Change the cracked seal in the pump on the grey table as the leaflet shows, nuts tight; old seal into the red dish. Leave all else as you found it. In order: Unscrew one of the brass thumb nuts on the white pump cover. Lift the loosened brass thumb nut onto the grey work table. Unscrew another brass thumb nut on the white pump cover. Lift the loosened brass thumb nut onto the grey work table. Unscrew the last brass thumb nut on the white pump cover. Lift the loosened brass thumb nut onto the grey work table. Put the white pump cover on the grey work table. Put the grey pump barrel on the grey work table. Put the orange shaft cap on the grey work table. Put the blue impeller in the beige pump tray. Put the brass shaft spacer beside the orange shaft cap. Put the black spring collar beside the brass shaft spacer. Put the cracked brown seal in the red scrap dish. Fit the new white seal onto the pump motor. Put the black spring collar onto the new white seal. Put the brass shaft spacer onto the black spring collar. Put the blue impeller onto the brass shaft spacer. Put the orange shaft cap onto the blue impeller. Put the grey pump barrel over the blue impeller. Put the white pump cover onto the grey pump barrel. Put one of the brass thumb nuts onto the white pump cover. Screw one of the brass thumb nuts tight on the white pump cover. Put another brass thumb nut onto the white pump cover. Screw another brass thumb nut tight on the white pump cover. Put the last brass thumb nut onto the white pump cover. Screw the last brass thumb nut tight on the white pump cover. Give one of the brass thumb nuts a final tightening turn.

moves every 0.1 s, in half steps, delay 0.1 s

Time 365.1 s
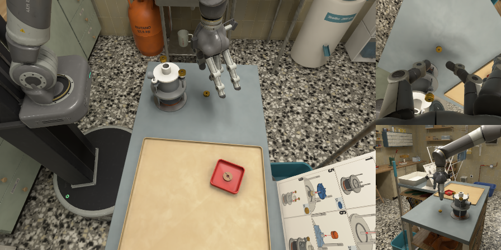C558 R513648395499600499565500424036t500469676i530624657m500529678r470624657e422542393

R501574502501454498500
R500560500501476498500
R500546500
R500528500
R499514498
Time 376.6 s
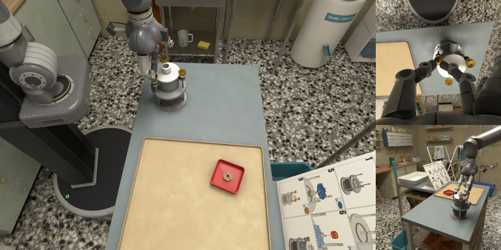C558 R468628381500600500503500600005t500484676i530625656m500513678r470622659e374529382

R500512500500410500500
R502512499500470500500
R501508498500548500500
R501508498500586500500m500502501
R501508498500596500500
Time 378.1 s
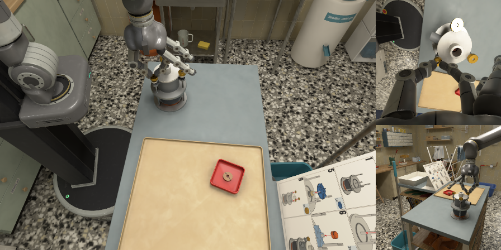C558 R469630381500600501600500503004t500484676i530625656m500512677r470622659e375529383

R498508499501596502500
R498510499501596502500m500506503
R500510500501596502500m500506503
R498508501501596502500m500507503
R498510501500596500500
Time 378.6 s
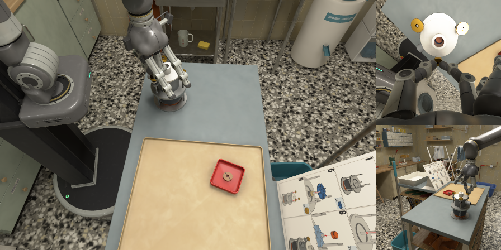C558 R468630381500600500563499423005t500484676i530625656m500512678r470622659e375529384

R498510501500596500500m500507503r500504497
R498508501502596501500
R500510500502594501500m500507503r500502498
R498510501500594500500m500507503
R498510501500596500500
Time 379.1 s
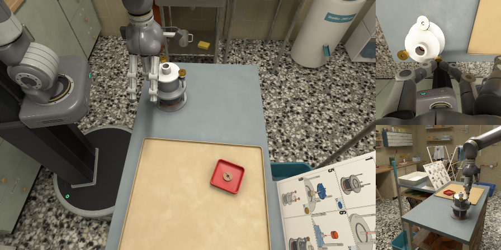C558 R468630381500600500470500405005t500484676i530625656m500513678r470625657e374529384

R500510500502596501500
R500510500502596501500m500508503
R498510501500596500500
R498510501500594500500
R498508501500588500500m500508504
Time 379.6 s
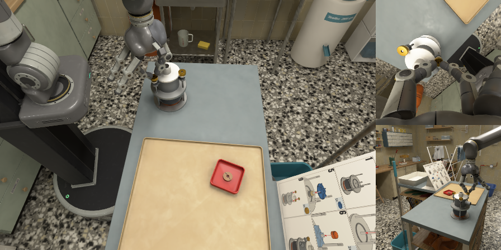C558 R468630381500600500409500458006t500484676i530625656m500513677r470625657e375529385

R501508502500556500500
hold
hold
hold
R498498501502472499500
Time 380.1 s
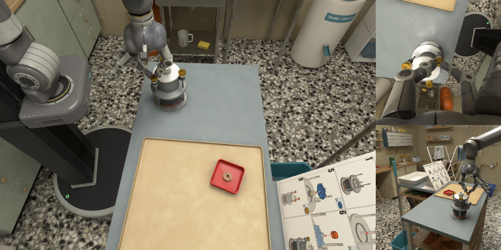C558 R468630381500600499400500498006t500484676i530625656m500514678r470625657e375529385

R498488501502440499500
R500488500500422500500m500505502
R500494500500414500500m500496498
R500500500500408500500m500494497
R500500500500408500500m500494497
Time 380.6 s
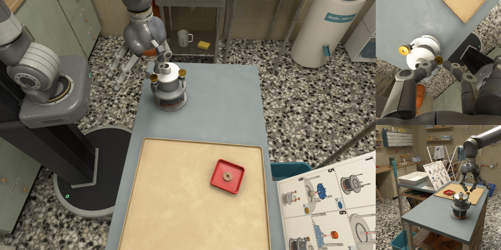C558 R468628381500600500422500437011t500484676i530625656m500518680r470625657e374529384

R500500500500408500500
R500500500500408500500
R500500500500408500500
R500500500500408500500
R500500500500408500500
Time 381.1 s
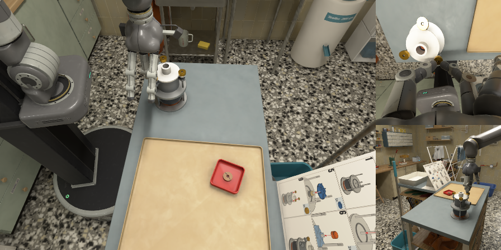C558 R468628381500600500492500400007t500484676i530625656m500514678r470625657e374529384

R500500500500408500500
R498500501500408500500
R500500500500408500500
R500500500500408500500
R500500500500408500500
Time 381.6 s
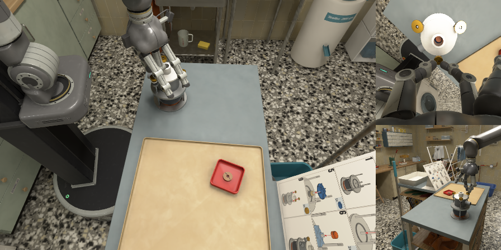C558 R468628381500600500579500439007t500484676i530625656m500514678r470625657e374529383

R500500500500408500500
R500500500500408500500
R500500500500408500500
R499500498500408500500
R499500498500406500500
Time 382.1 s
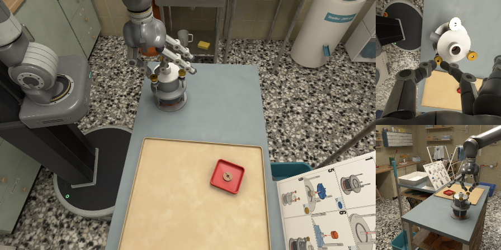C558 R468628381500600500597500525007t500484676i530625656m500514678r470625657e374529383

R500500500500404500500
R500500500498404501500
R500500500498404501500
R500502500500404500500
R500504500500404500500
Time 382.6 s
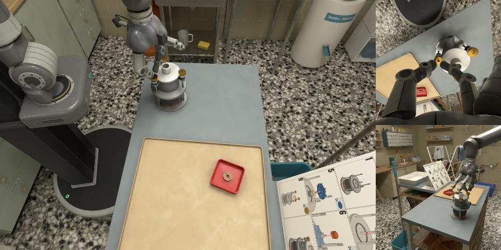C558 R468628381500600500537500593007t500484676i530625656m500514678r470625657e374529382

R500506500500404500500
R500510500500404500500
R500512500500408500500
R502510499500470500500
R500508500498548501500
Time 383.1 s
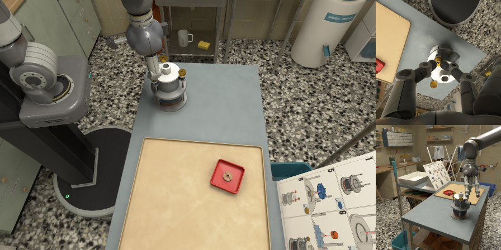C558 R468630381500600500456500590006t500484676i530625656m500514678r470625657e374529382

R501508498498588501500
R501508498500596500500
R501508498500596500500m500501502
R501508498500596500500
R501508498500598500500
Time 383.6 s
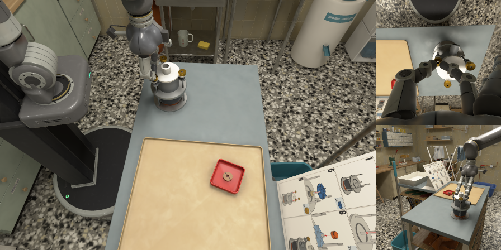C558 R468630381500600500524500597006t500484676i530625656m500513677r470625657e375529382

R499508496498598501500
R499508496498596501500m500503503
R499508498501596502500
R499508498501596502500
R498508499499596502500
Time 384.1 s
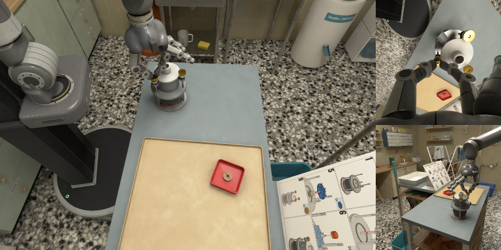C558 R469630381500600501595499531005t500484676i530625656m500512678r470625657e375529383

R498508499498596501500m500504502
R498510499500596500500m500504502
R498510499501596502500
R498508499501596502500m500505503
R498508501501596502500
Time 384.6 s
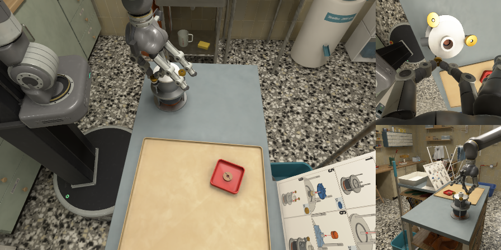C558 R468630381501600500587499451005t500484676i530625656m500513678r470625657e375529383

R498508501501596502500
R498510501501596502500m500505503
R498510501500596500500
R498510501500596500500
R498510501502596501500
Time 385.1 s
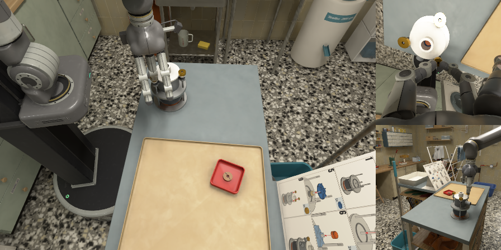C558 R468630381501600499506499400005t500484676i530625656m500513678r470625657e374529384

R498510501502596501500m500506502
R499510502501596502500
R499510502500596500500m500506503
R500508500502596499500m500506503
R498508501502596499500
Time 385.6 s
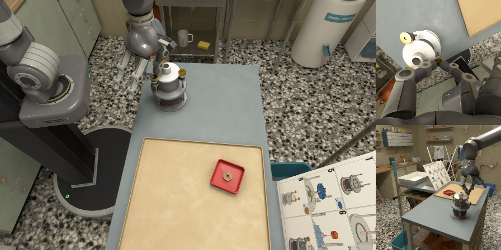C558 R468630381500600499424500434006t500484676i530625656m500514678r470625657e375529385

R501510502500596500500
R501510502500588500500m500506503
R501510502500554500500
R501510502500520500500
hold
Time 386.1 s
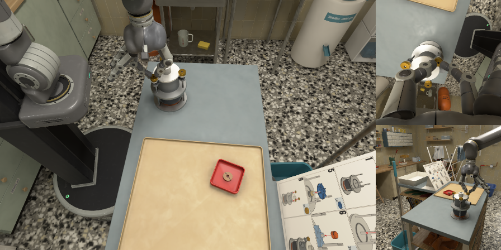C558 R468630381500600499400500497006t500484676i530625656m500514678r470625657e375529385

hold
R501498502502470499500
R501488502502440499500
R500488500500420500500
R498494499500408500500m500497498
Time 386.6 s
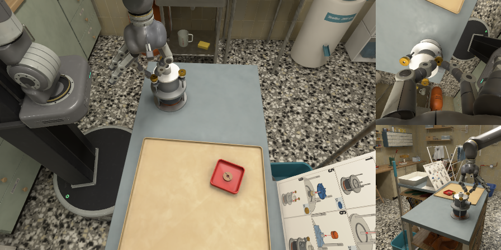C558 R468629381500600500403500476011t500484676i530625656m500518680r470625657e374529385

R500500500500404500500m500495497e499500490
R500500500500404500500
R500500500500404500500
R500500500500406500500m500499500
R500500500500406500500
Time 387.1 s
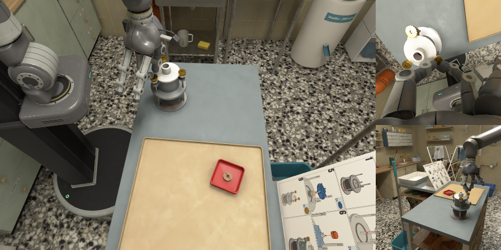C558 R468628381500600500470500405007t500484676i530625656m500514678r470625657e374529383

R500500500500404500500
R500500500500404500500
R500500500500404500500
R500500500500404500500
R500500500500404500500
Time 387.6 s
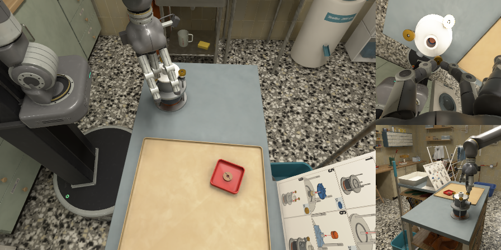C558 R468628381500600500559500419006t500484676i530625656m500514678r470625657e374529383

R500500500500404500500
R500500500500404500500
R498500501500404500500
R499500498500404500500
R499500498500404500500
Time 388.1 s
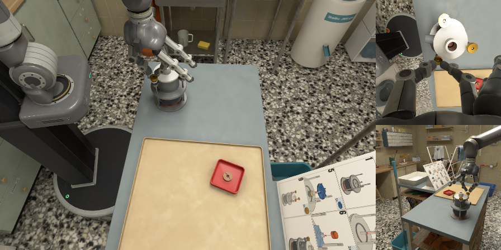C558 R468628381500600500600500491006t500484676i530625656m500514678r470625657e374529382

R500500500500406500500
R500500500498406501500
R500500500498404501500
R500500500500404500500
R500500500500404500500
